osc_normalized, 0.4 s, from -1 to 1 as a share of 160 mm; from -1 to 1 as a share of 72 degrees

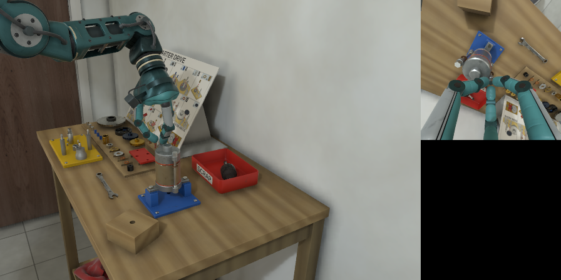R 567 64 158, 7 2 -100, 0 100 2, 9, tips 0 -13 151, 11 6 151, -11 6 152. Base. Camera 187 -659 494, 54 75 -39, 81 -58 2

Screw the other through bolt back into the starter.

[-0.006, 0.003, -0.004, -0.042, 0.008, 0.694, 0.81, 0.000, -0.011, 0.004, 0.010, 0.006, 0.005, -0.006, 0.003, 0.001, 0.000, 0.000, 0.000]
